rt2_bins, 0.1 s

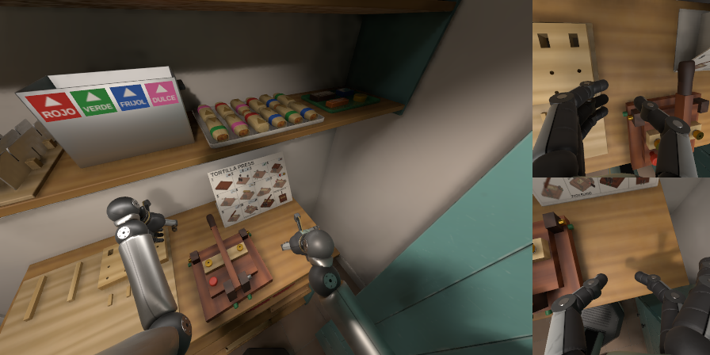R 491 -111 173, 51 11 -85, 32 -95 7, 39, tips 0 -30 145, 23 102 129, 0 28 147, -23 102 129. L 537 404 169, 28 -8 -96, 34 -92 17, 37, tips 0 28 145, 23 -27 146, 0 -27 147, -23 -27 146. Base. Head 0 41. Camera 139 0 811, 75 0 -66, 0 -100 0

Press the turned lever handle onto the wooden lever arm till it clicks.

0 128 128 128 128 128 128 176 128 128 128 128 128 128 128 128 128 128 128 128 128 107 128 132 130 132 191 128 133 130 128 126 129 128 126 129 128 125 129 128 128 128 128 128
